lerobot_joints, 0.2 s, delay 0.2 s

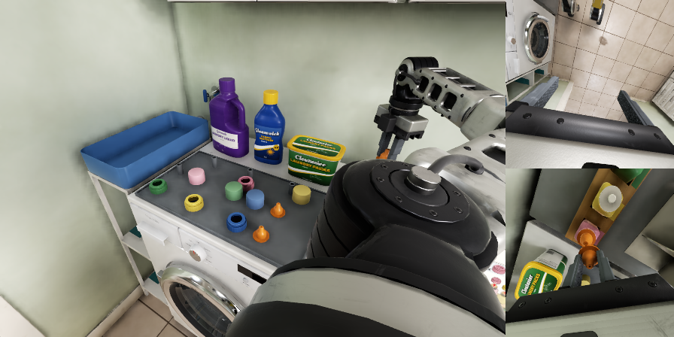R joints 96 126 -87 67 -96 96 78, 15 -732 178, 0 0 -100, -66 75 0, 26. L joints 152 29 -120 90 -39 97 -130, 378 140 451, 0 0 -100, 0 100 0, 110. Torso joints 473. Base. Head -63 34. Camera 79 -79 514, 37 -74 -56, -89 -45 0
{"right_j1.pos": 96.0, "right_j2.pos": 126.4, "right_j3.pos": -87.1, "right_j4.pos": 66.5, "right_j5.pos": -96.2, "right_j6.pos": 95.7, "right_j7.pos": 78.1, "right_grip.pos": 24, "left_j1.pos": 151.6, "left_j2.pos": 28.7, "left_j3.pos": -120.1, "left_j4.pos": 90.3, "left_j5.pos": -38.9, "left_j6.pos": 97.0, "left_j7.pos": -129.8, "left_grip.pos": 100, "t1.pos": 472.6, "forward.pos": 0.0, "left.pos": 0.0, "turn_left.pos": 0.0, "pan.pos": -63.1, "tilt.pos": 34.4}

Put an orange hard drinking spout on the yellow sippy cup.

{"right_j1.pos": 96.0, "right_j2.pos": 126.2, "right_j3.pos": -87.2, "right_j4.pos": 66.6, "right_j5.pos": -96.3, "right_j6.pos": 95.7, "right_j7.pos": 78.4, "right_grip.pos": 19, "left_j1.pos": 151.2, "left_j2.pos": 28.5, "left_j3.pos": -120.2, "left_j4.pos": 89.8, "left_j5.pos": -39.1, "left_j6.pos": 97.0, "left_j7.pos": -130.1, "left_grip.pos": 100, "t1.pos": 472.7, "forward.pos": -81.5, "left.pos": 0.0, "turn_left.pos": 0.0, "pan.pos": -63.1, "tilt.pos": 34.4}
